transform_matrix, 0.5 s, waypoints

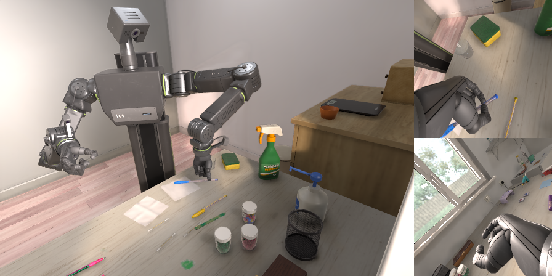R 535 -20 239, 23 96 -16, 96 -25 -10, 7, tips 15 25 90, 15 54 92, 5 36 62, -9 33 55, -18 33 50. L 414 298 54, 51 7 -86, 85 10 51, 0, tips 14 -31 89, 17 -45 92, 5 -37 53, -8 -36 47, -19 -35 42. Camera 1087 270 537, -91 4 -42, 7 100 -5
right matrix: 0.135 0.964 0.230 0.535 0.127 -0.247 0.961 -0.020 0.983 -0.101 -0.155 0.239; gripper: 0.007; thumb: 0.015 0.025 0.090; index: 0.015 0.054 0.092; middle: 0.005 0.036 0.062; ring: -0.009 0.033 0.055; little: -0.018 0.033 0.050
left matrix: -0.122 0.852 0.508 0.414 0.992 0.098 0.073 0.298 0.013 0.514 -0.858 0.054; gripper: 0.000; thumb: 0.014 -0.031 0.089; index: 0.017 -0.045 0.092; middle: 0.005 -0.037 0.053; ring: -0.008 -0.036 0.047; little: -0.019 -0.035 0.042

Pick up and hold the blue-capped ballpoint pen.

right matrix: 0.117 0.981 0.157 0.531 0.243 -0.182 0.953 -0.001 0.963 -0.073 -0.259 0.215; thumb: 0.014 0.025 0.090; ring: -0.009 0.034 0.055; little: -0.017 0.032 0.050
left matrix: 0.445 0.594 0.670 0.411 0.892 -0.361 -0.272 0.285 0.080 0.719 -0.691 0.092; thumb: 0.016 -0.042 0.083; index: 0.018 -0.033 0.084; little: -0.018 -0.035 0.042
